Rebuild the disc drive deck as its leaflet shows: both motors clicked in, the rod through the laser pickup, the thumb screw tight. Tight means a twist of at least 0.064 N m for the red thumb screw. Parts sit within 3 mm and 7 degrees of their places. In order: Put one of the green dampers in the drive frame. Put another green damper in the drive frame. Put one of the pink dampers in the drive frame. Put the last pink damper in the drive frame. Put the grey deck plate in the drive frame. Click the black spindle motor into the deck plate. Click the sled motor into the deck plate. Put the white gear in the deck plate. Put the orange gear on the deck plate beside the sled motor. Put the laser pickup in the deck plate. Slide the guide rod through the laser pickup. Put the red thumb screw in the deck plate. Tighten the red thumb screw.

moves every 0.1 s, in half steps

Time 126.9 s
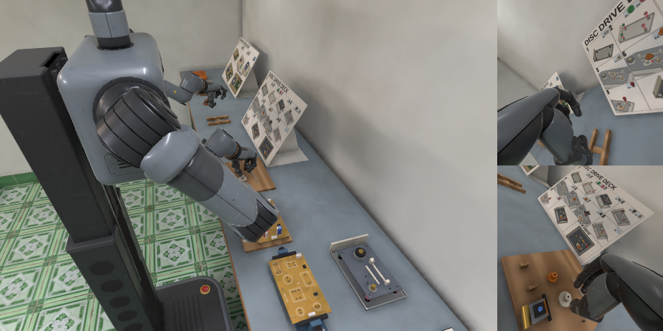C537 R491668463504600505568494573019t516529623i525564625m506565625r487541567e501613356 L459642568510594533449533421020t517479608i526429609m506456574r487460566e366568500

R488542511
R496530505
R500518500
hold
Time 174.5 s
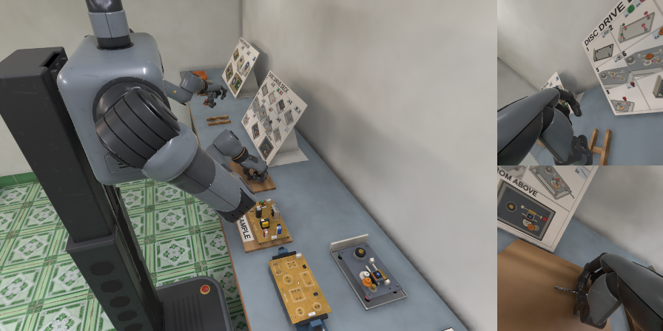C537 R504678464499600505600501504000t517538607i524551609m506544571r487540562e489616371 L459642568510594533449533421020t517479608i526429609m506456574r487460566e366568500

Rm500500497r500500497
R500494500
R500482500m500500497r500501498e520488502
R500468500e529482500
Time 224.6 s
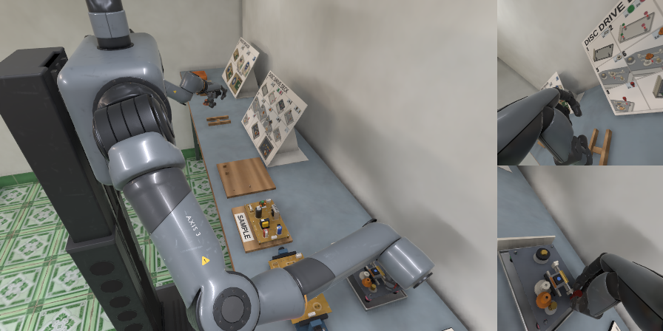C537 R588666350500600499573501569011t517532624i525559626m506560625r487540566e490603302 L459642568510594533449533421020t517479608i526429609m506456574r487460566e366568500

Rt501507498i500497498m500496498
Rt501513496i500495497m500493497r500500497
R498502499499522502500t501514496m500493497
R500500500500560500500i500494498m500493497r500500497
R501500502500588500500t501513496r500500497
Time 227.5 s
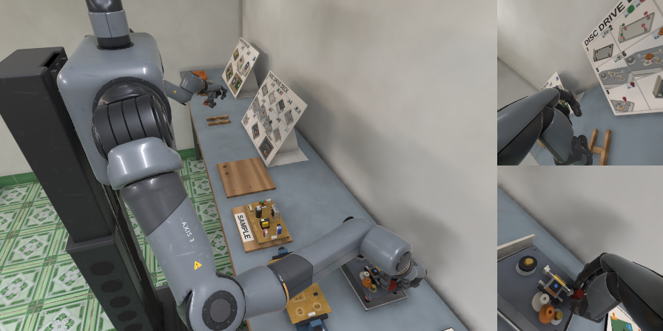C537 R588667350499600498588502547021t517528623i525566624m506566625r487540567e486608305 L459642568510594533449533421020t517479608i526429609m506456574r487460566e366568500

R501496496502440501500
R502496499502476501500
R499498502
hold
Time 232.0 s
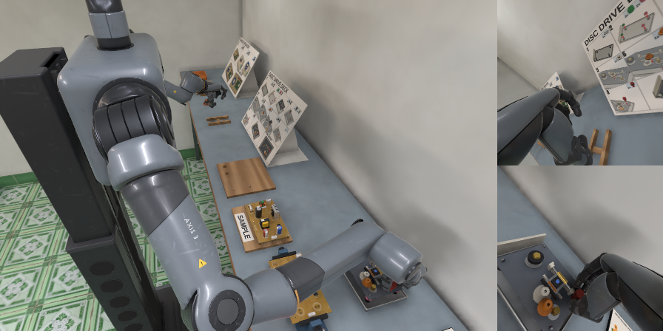C537 R588667349499600498580502560021t517528624i525566624m506566625r487540566e488606303 L459642568510594533449533421020t517479608i526429609m506456574r487460566e366568500

R501494498502458499500
R500496500
R500498500502498501500
Rt500505500i500496500m500494499
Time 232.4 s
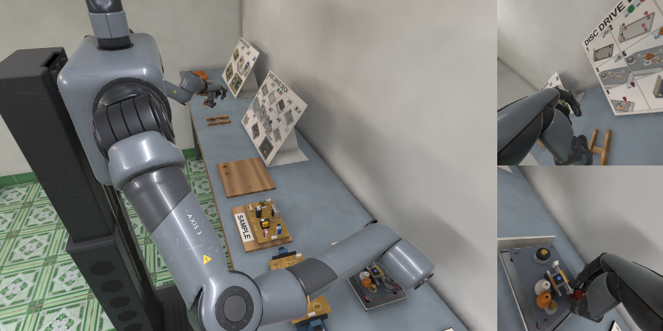C537 R588667349499600500572501569021t517528624i525566624m506566625r487540566e491602301 L459642569510594533449533421020t517479608i526429609m506456574r487460566e366568500

hold
Rt500505500i500496500m500494500
Rt500505500i500496500m500495500
Rt500499500i500496500m500495500
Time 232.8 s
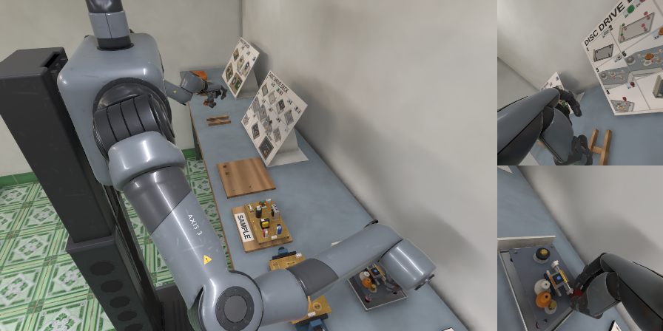C537 R588667349499600500572501569011t517532624i525561625m506559625r487540566e491602301 L459642568510594533449533421020t517479608i526429609m506456574r487460566e366568500

Ri500495500m500500499
Rt500508498i500498499m500497498
Rt501516495i500496498m500495497r500500498
Rt501517495m500494498r500500497
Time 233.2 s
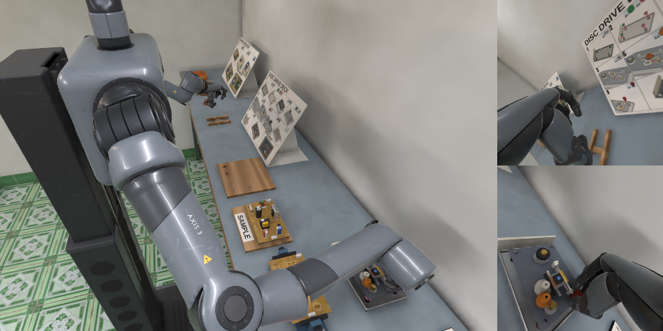C537 R588667349499600500572501569009t517534623i525560624m506558624r487540565e491602301 L459642568510594533449533421020t517479608i526429609m506456574r487460566e366568500

Rt501514496i500495498
R500500500500518500500r500500497
R499500502500554500500r500500497
R501500502500582500500
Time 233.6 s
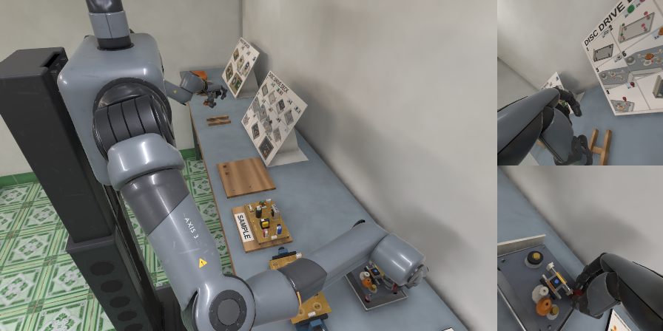C537 R588667349499600500588501548008t517534624i525560624m506558625r487540561e489604302 L459642568510594533449533421020t517479608i526429609m506456574r487460566e366568500

R501500502500600500500t502515495i500494498m500493497r500500497
R501500502500608500500t502516495i499493498m500492497
R503500503499612498500t502518493i499492497m500491496r500501497
R503500503499614498500t502518494
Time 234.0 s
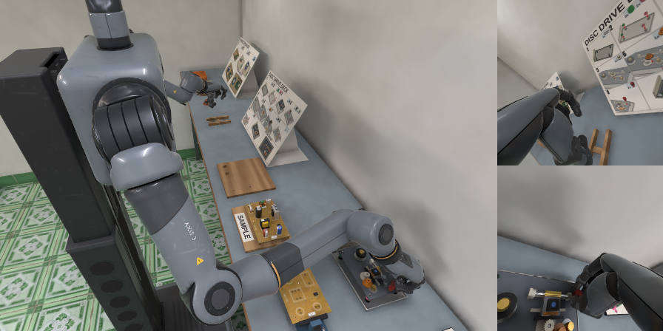C537 R589667350499600501596501471008t517534623i525559624m506558624r487541558e483617316 L459642568510594533449533421020t517479608i526429609m506456574r487460566e366568500

R504500501498614499500
R504500501498604501500t502513495i500494498m500494497r500501499
R501500502498566499500t501505499i500498500m500498500r500500501
R499500502498524499500t500499500i500501500m500501500
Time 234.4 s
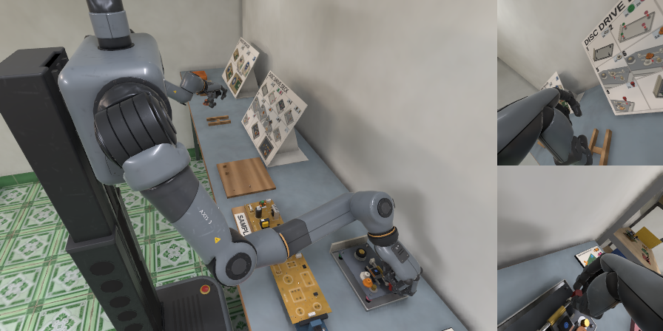C537 R589667350500600500564500423008t517534623i525560624m506558624r487541557e489620335 L459642569510594533449533421020t517479608i526429609m506456574r487460566e366568500

Rt500499500i500501500m500501500r500499501
Rt500499500i500502500m500502500
Rt500498500i500502500m500502500
Rt500496500i500504500m500504500
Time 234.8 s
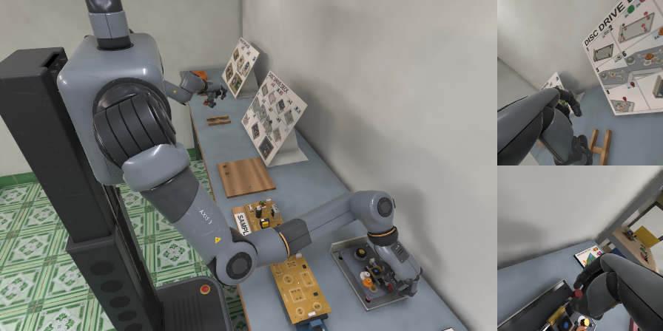C537 R589667350500600500563500422014t517531624i525562624m506561625r487541558e490620336 L459642568510594533449533421020t517479608i526429609m506456574r487460566e366568500

hold
Ri500502500m500504500r500500503
Rr500500505
R500500500500494500500r500499506
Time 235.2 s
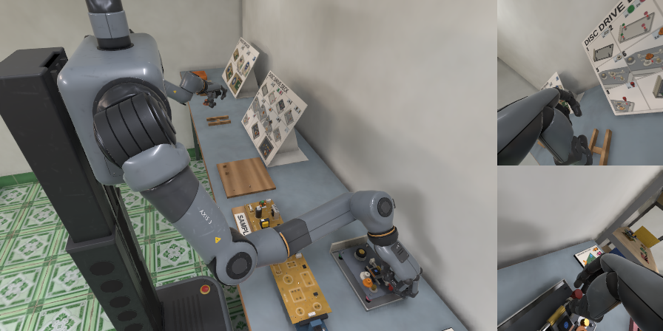C537 R589667350500600500563500422020t517528624i525565624m506565625r487540562e490620336 L459642568510594533449533421020t517479608i526429609m506456574r487460566e366568500

R500500500500456500500r500500505
R500500500500412500500e463498420
R496498499500392500500
R497498497502388501500r500500501
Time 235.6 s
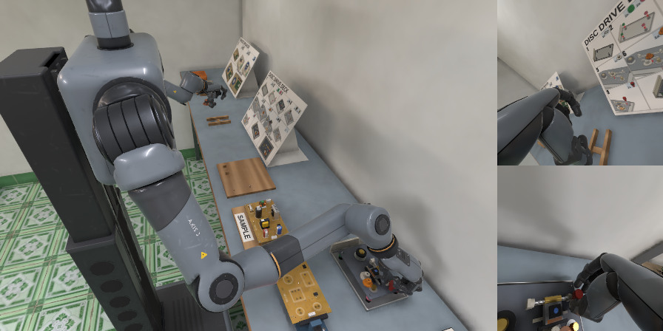C537 R589667350499600499596501474020t517528624i525565624m506565625r487540566e484619322 L459642568510594533449533421020t517479608i526429609m506456574r487460566e366568500

R498498499502386501500e494454400
R500498500502386499500
R500498500502392499500
R501496498502400501500
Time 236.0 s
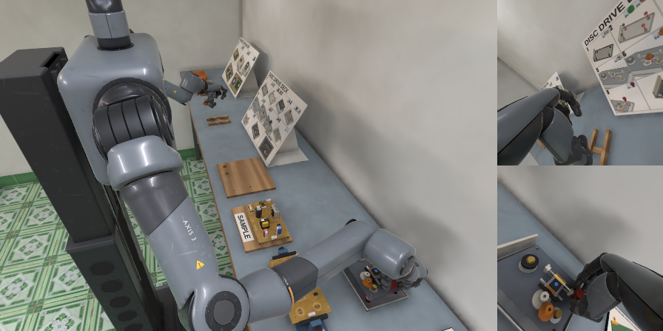C537 R588667350499600499586502552020t517528624i525565624m506565625r487540566e487607304 L459642568510594533449533421020t517479608i526429609m506456574r487460566e366568500

R501496498502432501500
R500496500502470499500
hold
hold
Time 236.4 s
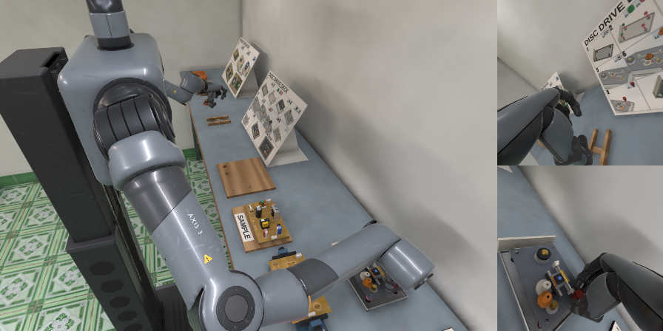C537 R588667349499600500572501569020t517528624i525565624m506565625r487540566e491601300 L459642568510594533449533421020t517479608i526429609m506456574r487460566e366568500

hold
hold
R504500499
R504500499499498502500t500503500i500498500m500497500
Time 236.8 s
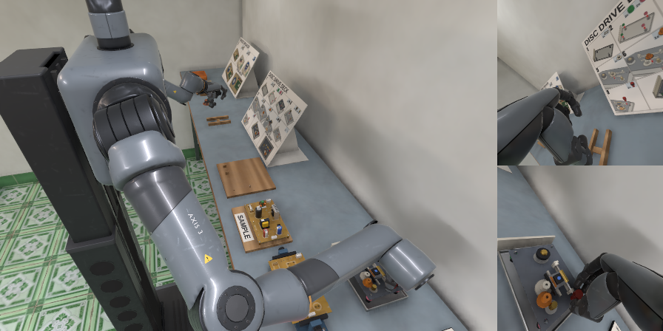C537 R589667349499600500572501569020t517528624i525565624m506565625r487540566e492601300 L459642568510594533449533421020t517479608i526429609m506456574r487460566e366568500

Rt500505500i500496500m500495500
Rt500505500i500496500m500495500
R500498500t500505500i500496500m500495500
Rt500500499i500496500m500495500
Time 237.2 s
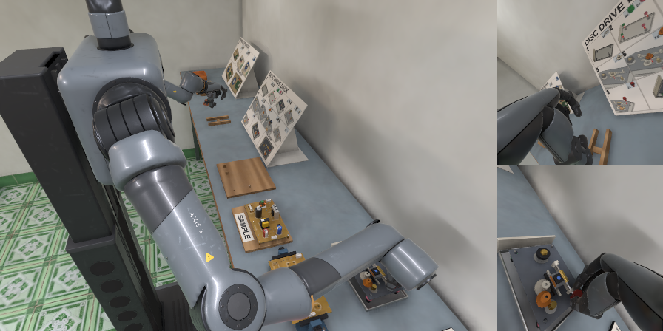C537 R589667349499600499572501570011t517532624i525561625m506560625r487540566e492601301 L459642568510594533449533421020t517479608i526429609m506456574r487460566e366568500

Ri500499500m500497500
Rt501508498i500497499m500497498
Rt501516496i500495498m500496497r500500497
R500500500500506500500t502521494i499493497m500493496
R499500502500538500500i499492497r500500497
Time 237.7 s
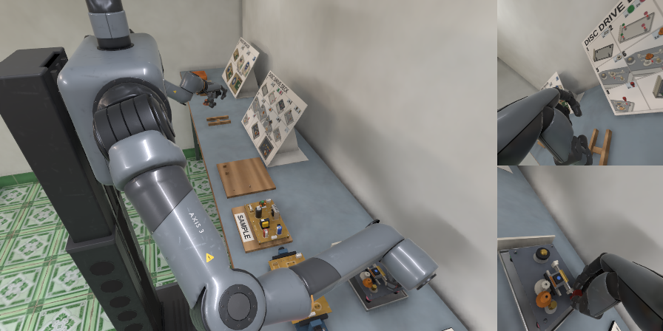C537 R589667349498600499573502568008t517535623i525560624m506559624r487540564e492601301 L459642568510594533449533421020t517479608i526429609m506456574r487460566e366568500

R501500502500572500500m500492496r500500497e461546520
R501500502501594498500t502517494i499491497r500500497
R501500502501606498500r500500497
R501500502499612498500r500500497
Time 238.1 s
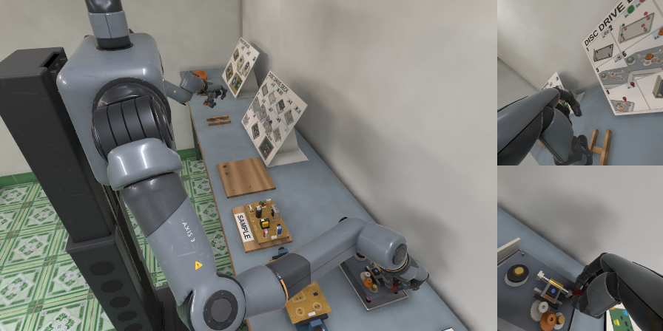C537 R589667350498600500599502512008t517535623i525560624m506559624r487540561e484613309 L459642568510594533449533421020t517479608i526429609m506456574r487460566e366568500

R504500501498614499500
R504500501498614499500r500501498
R502500501498612499500t502516494i499492497e541512600
R502500501498584499500t501508498i500496499m500496499
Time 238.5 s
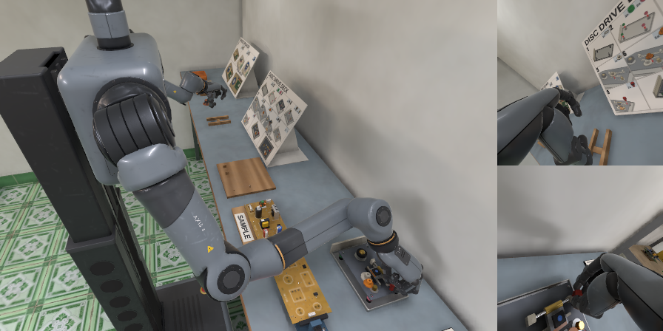C537 R589667350499600501576501435008t516535623i525560624m506559624r487541558e488620330 L459642569510594533449533421020t517479608i526429609m506456574r487460566e366568500

R500500500498540499500t500499500i500501500m500499500r500499501
Rm500501500
Rt500499500i500502500m500502500
Rt500499500i500502500m500502500
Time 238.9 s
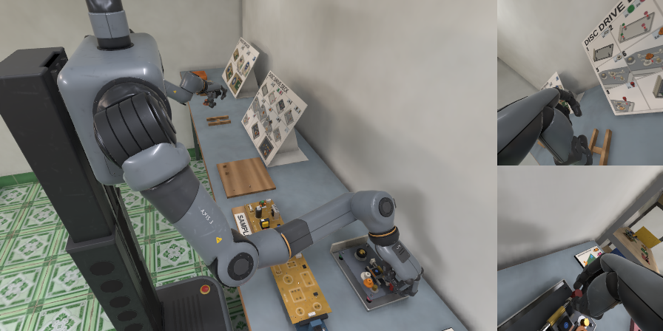C537 R589667350500600500563500423012t516533624i525562624m506560625r487540559e491620334 L459642568510594533449533421020t517479608i526429609m506456574r487460566e366568500

Rt500497500i500503500m500503500
Rt500496500i500503500m500503500
R500500500i500502500m500503500r500500501
Rr500500504
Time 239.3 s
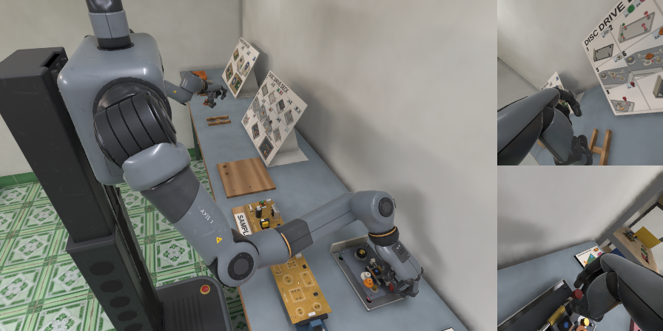C537 R589667350499600500563500423018t516529624i525565624m506564625r487540559e491620334 L459642569510594533449533421020t517479608i526429609m506456574r487460566e366568500

Rm500502500r500500505
R500500500500472500500r500500505
R500500500500426500500r500500504
R499500498500398500500e462490405
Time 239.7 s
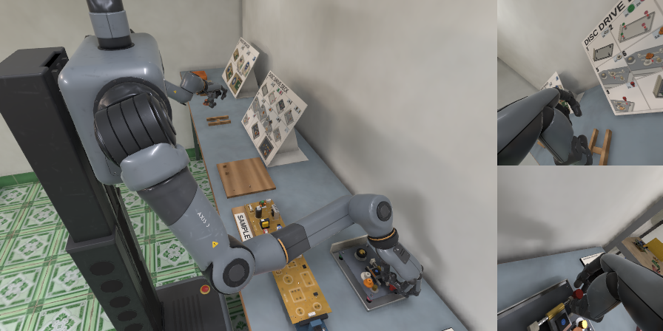C537 R590667350499600500580501440020t516529624i525565624m506565625r487540565e487620328 L459642569510594533449533421020t517479608i526429609m506456574r487460566e366568500

R497498497502388501500
R496498499502386501500
R498498499502386501500
R500498500502392499500
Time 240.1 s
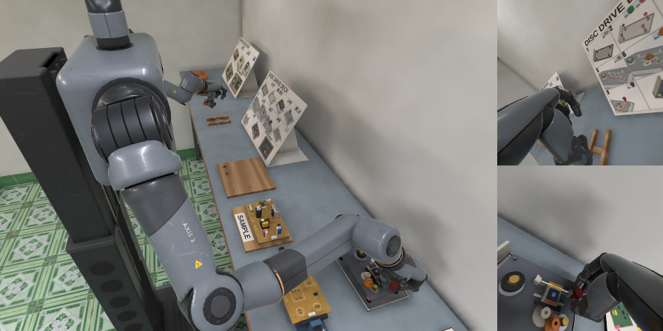C537 R589667350498600499598502519020t516529624i525565624m506566625r487540566e485612308 L459642568510594533448533421020t517479608i526429609m506456574r487460566e366568500

R500498500502400499500
R501498498502418501500
R501496498502454499500
R500496500502484499500
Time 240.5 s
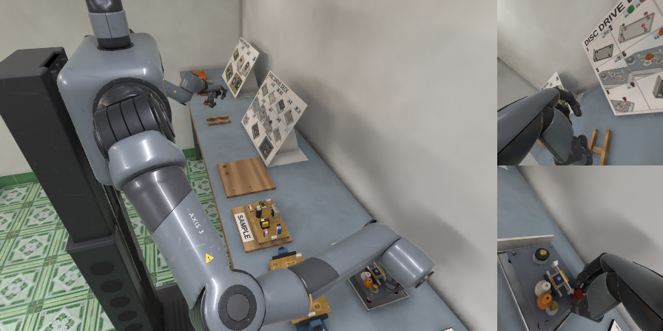C537 R589667349499600499573501569020t516529624i525565624m506566625r487540566e492601301 L459642568510594533449533421020t517479608i526429609m506456574r487460566e366568500

hold
Rt501504500i500497500m500496500
Rt501505500i500496500m500495500
Rt500505500i500496500m500495500
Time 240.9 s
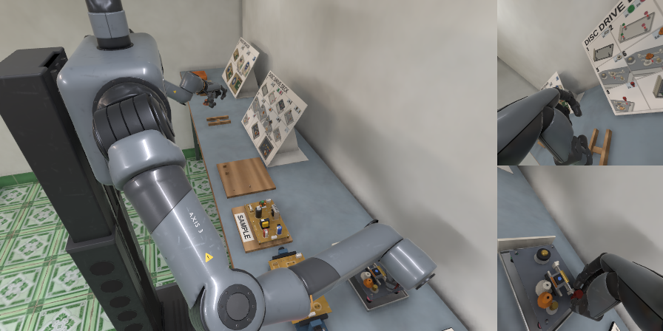C537 R589667349499600500572501570015t517531624i525563625m506563625r487540566e492600301 L459642568510594533449533421020t517479608i526429609m506456574r487460566e366568500

Rt500504500i500495500m500494500
Rt500499500i500495500m500500499
Rt500499500i500495500
Rt500503499i500499500m500497499
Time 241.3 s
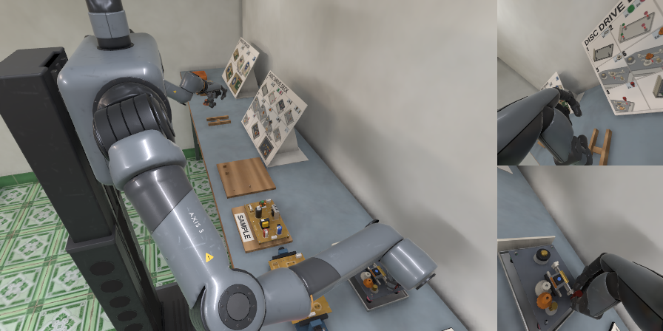C537 R589667350499600500572501569012t517532624i525559625m506562625r487540566e492600301 L459642569510594533449533421020t517479608i526429609m506456574r487460566e366568500

Rt501510497i500497498m500493498r500501499
Rt501513497i500496498m500492498r500500497
Rt501513496i500494497m500492497
R500500500499510502500t501513496r500500497
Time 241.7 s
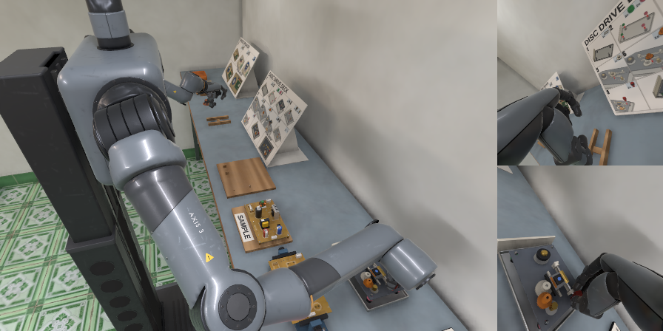C537 R589667350499600500572501570008t517534623i525558624m506560625r487540564e492600301 L459642568510594533449533421020t517479608i526429609m506456574r487460566e366568500

R500502500499546502500t501513496m500492497r500500497
R500500500500578500500r500500497
R500500500501596498500t501515495i499494498m500491496r500500497
R500502500501608498500t502516495i499493498m500490496r500500497
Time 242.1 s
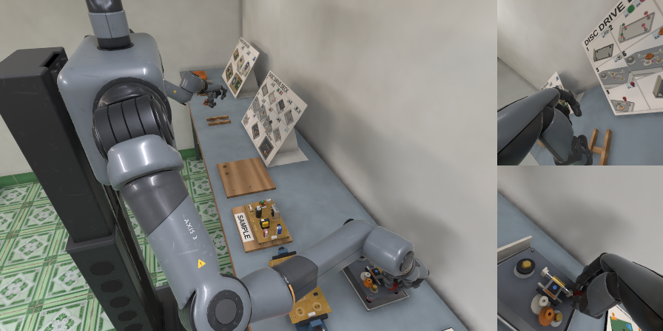C537 R589667350498600500596502528008t517534623i525558624m506560625r487540560e486608305 L459642568510594533449533421020t517479608i526429609m506456574r487460566e366568500

R502502501498612499500t502518494i499492498
R502502501498614499500r500501498
R502502501498614499500m500490495
R502502499498610499500t501515495i499493497m500491496
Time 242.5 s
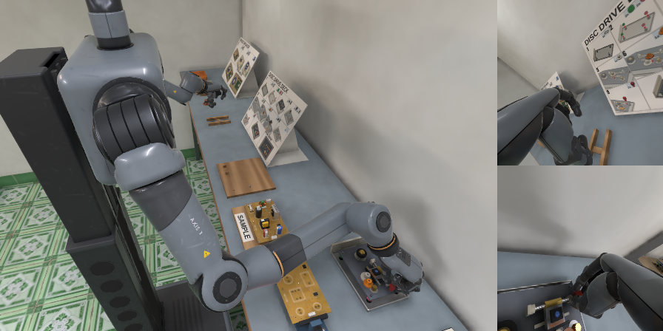C537 R589666350499600501585501448007t517535623i524558624m506559625r487541558e486619325 L459642569510594533449533421020t517479608i526429609m506456574r487460566e366568500

R500502500498576499500t500506498i500497499m500496498
Rt500499500i500501500m500501500r500499501
R498502499499506502500i500501500m500501500
Rt500499500i500502500m500502500
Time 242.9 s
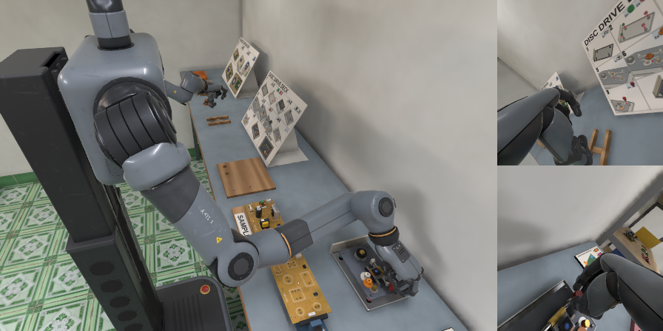C537 R590666350500600500563500423011t517533624i525559624m506561625r487540558e491619334 L459642568510594533448533421020t517479608i526429609m506456574r487460566e366568500

Rt500498500i500502500m500502500
Rt500496500i500505500m500504500
R500500500t500495500i501506500r500500504
Rt500497500r500499505
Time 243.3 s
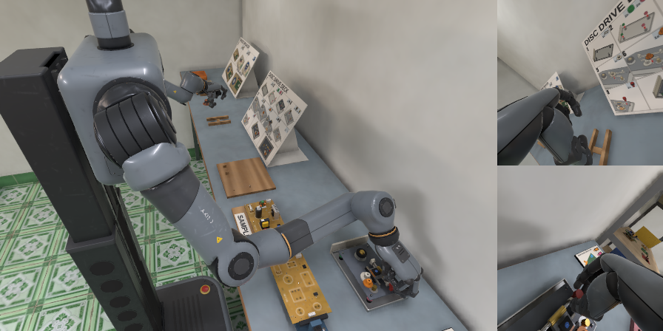C537 R589667350499600500563501422018t517529624i525564624m506565625r487540559e491619334 L459642569510594533449533421020t517479608i526429609m506456574r487460566e366568500

Ri500502500r500500506
R500498500500498500500r500500504
R500500500500464500500r500501503e485500460
R500500500500418500500
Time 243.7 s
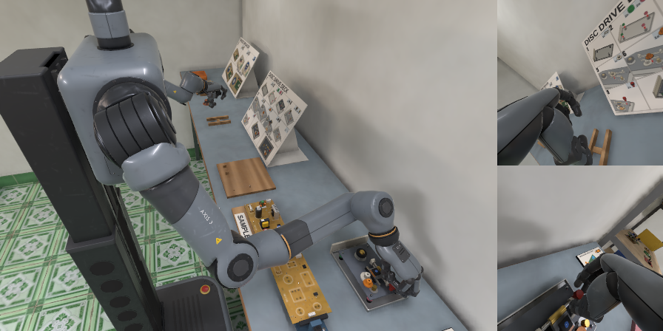C537 R590667350499600500571501429021t517528624i525566624m506565625r487540565e490619331 L459642569510594533449533421020t517479608i526429609m506456574r487460566e366568500

R497500497500394500500
R497498497502388499500r500500501e473470400
R498498499502386501500
R498498499502386501500
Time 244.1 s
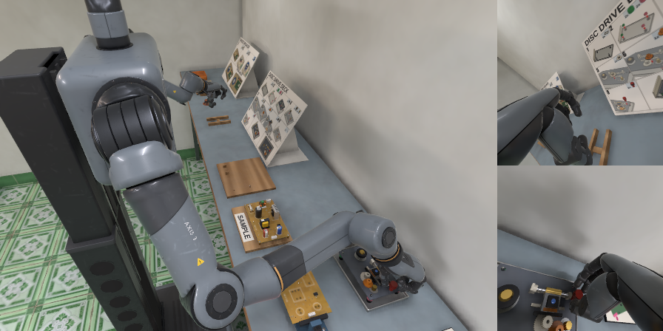C537 R589667350498600499600502502021t517528624i525566624m506565625r487540567e485614311 L458642568510594533448533421020t517479608i526429609m506456574r487460566e366568500

R500498500502394499500
R501498498502402499500
R501498498502422501500
R501496498502460501500
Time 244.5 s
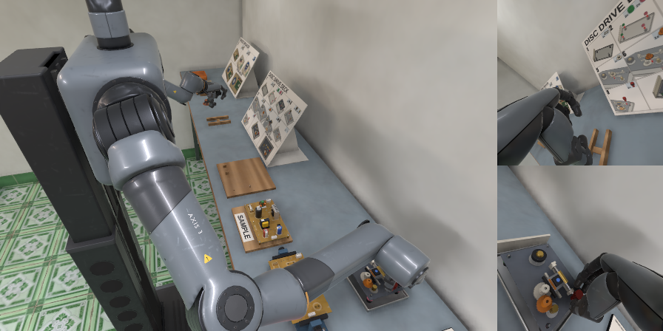C537 R589667349499600499575502566021t517528624i525566624m506565625r487540567e492600300 L459642568510594533449533421020t517479608i526429609m506456574r487460566e366568500

hold
hold
R500498500
hold
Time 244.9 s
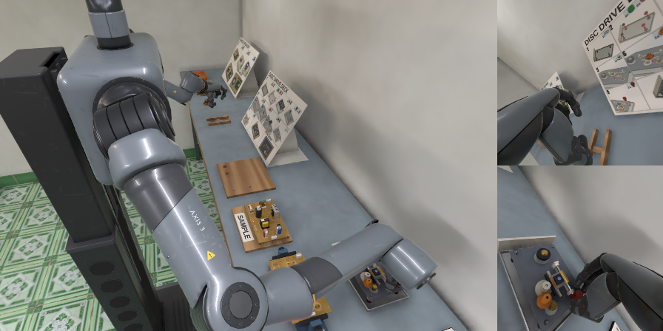C537 R589667349499600499572502569021t517528624i525566624m506565625r487540567e493599300 L459642568510594533449533421020t517479608i526429609m506456574r487460566e366568500

hold
R500500500501498498500
R500500500t500502500i500498500m500497500
Rt500505500i500496500m500494500
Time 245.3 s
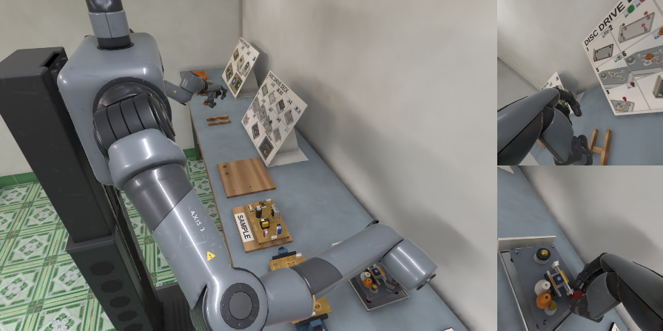C537 R589667349499600499571501570019t517529624i525565624m506564625r487540567e493599300 L459642568510594533449533421020t517479608i526429609m506456574r487460566e366568500

Ri500496500
Rt500505500i500496500m500494500
Rt500499500i500495500m500494500
Rm500499499
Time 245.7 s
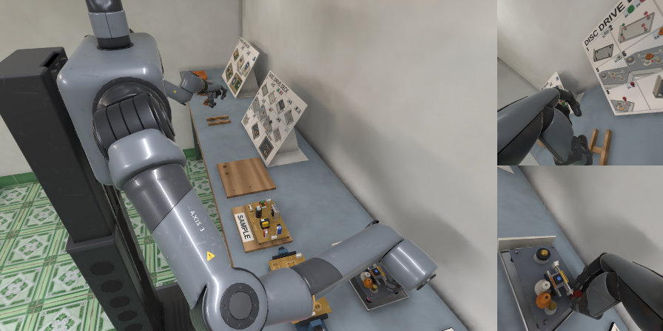C537 R589667349499600500571501570011t517531624i525560625m506559626r487540567e493599300 L459642568510594533449533421020t517479608i526429609m506456574r487460566e366568500

Rt500499500i500495500m500500499
Ri500495500
Rt500505499i500499499m500496499
Rt501511497i500496498m500493498r500500497
Rt501517495i500494497m500491497
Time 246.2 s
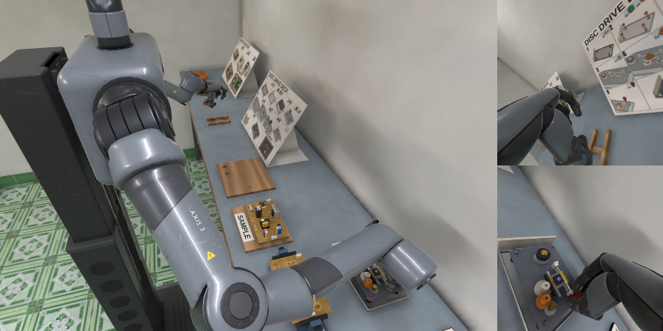C537 R589667349499600499571501570010t517531624i524558625m506558625r487540566e493599300 L459642569510594533449533421020t517479608i526429609m506456574r487460566e366568500

Rt501513496m500493497r500500497
R501500498500504500500r500500497
R501502498500534500500r500500497
R500500500500568500500r500500497
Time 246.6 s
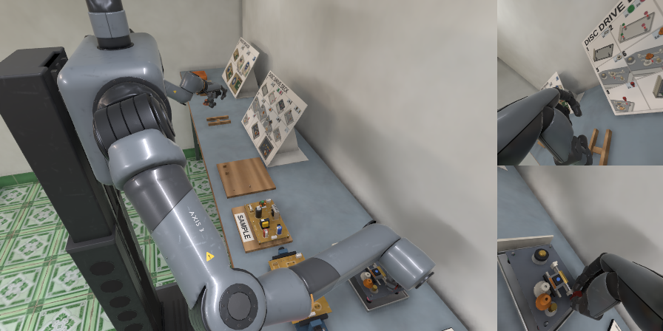C537 R589667349499600499578501563008t517533623i524557624m506557625r487540562e491600300 L459642569510594533449533421020t517479608i526429609m506456574r487460566e366568500

R499500502500590500500t501513496m500493497r500500497
R499500502501602498500t501514495i499493497m500492496
R501502502501610498500t502516494i499492497m500491495r500501497
R501502502500612500500t502517494m500490495
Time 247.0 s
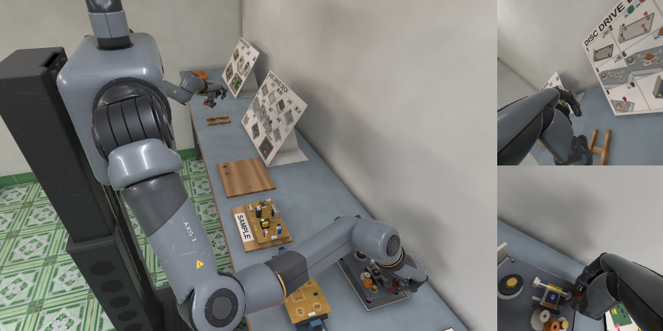C537 R589667349499600500600501496008t517533623i524557624m506557624r487541559e484614311 L459642568510594533449533421020t517479608i526429609m506456574r487460566e366568500

R501500502498614499500
R501500502498614499500r500501499
R501500504498592499500t501509498i500496499m500495498
R501500504498548499500t500501500i500499500m500499500r500500501
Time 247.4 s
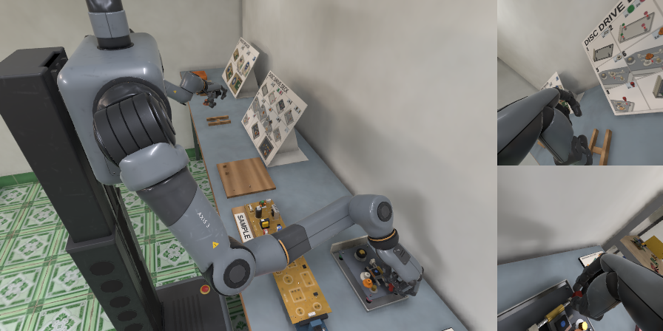C537 R590667350500600500568500427008t517533623i524557624m506558624r487542557e490619332 L459642569510594533448533421020t517479608i526429609m506456574r487460566e366568500

Rt500499500i500501500m500501500r500499501
Rt500499500i500502500m500501500
Rt500498500i500502500m500502500
Rt500498500i500503500m500502500
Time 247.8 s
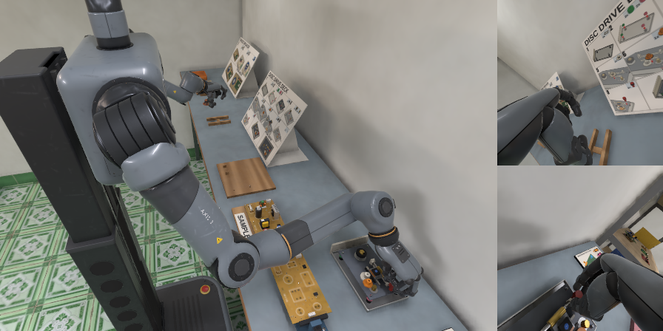C537 R590667350500600499564500423012t517531623i525560624m506560625r487541558e491619334 L459642568510594533449533421020t517479608i526429609m506456574r487460566e366568500

Rt500496499i500504499m500504499
Rt500499500i500502500
Ri500501500
Ri500502500m500502500r500499503
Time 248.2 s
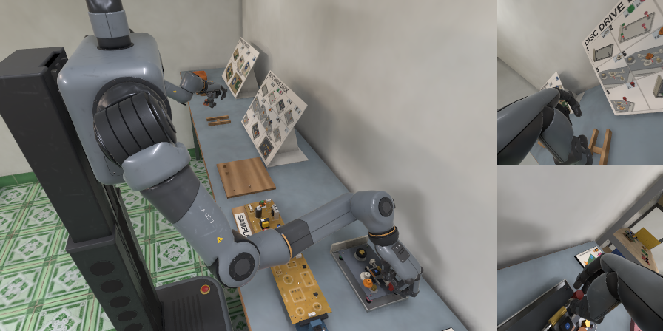C537 R590667350500600499564500423018t516528623i525563624m506564624r487541558e491619334 L459642568510594533449533421020t517479608i526429609m506456574r487460566e366568500

R501500498500480500500i500502500r500499505
R499500498500436500500i500502500r500499506
R496500499500402500500t500499500r500500505e462490405
R496498499500390500500i500501500r500500504
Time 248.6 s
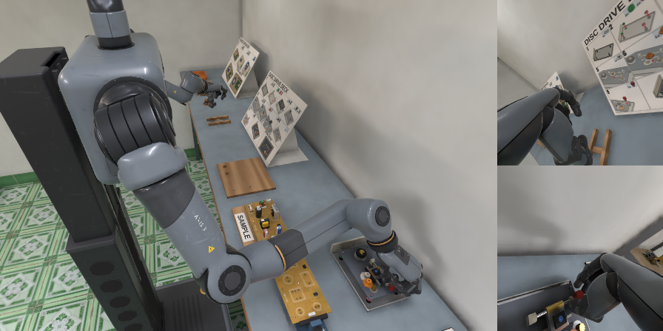C537 R589667350499600499589500454019t517529623i525564624m506565624r487540564e486619323 L459642569510594533449533421020t517479608i526429609m506456574r487460566e366568500

R499498498502386501500
R499498498502386501500
R500498500502392501500
R500498500502402501500
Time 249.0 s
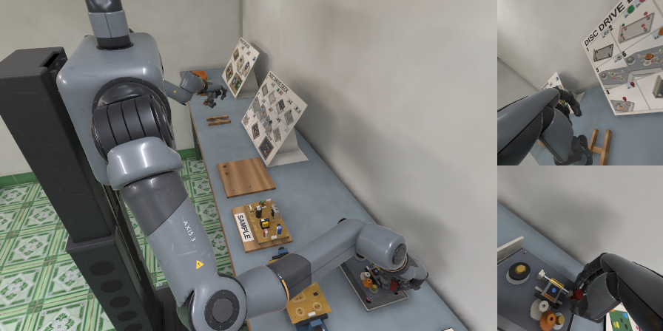C537 R589667350499600499594502534020t516528623i525565624m506565624r487540566e487608304 L459642568510594533448533421020t517479608i526429609m506456574r487460566e366568500

R501496496502412501500
R501496496502444499500
R501496498504478499500
hold
